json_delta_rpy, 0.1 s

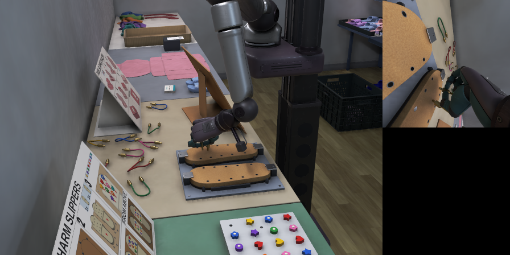R 335 244 65, 5 -67 -74, 100 8 0, 1, tips 17 34 107, 19 54 109, 7 45 62, -10 43 55, -22 42 51. Base. Camera 495 1451 689, -10 -90 -42, -99 13 -4

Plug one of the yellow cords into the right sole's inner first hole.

{"arm": {"position": {"x": 0.3, "y": -0.2, "z": -0.3}, "grip": 0.00}}
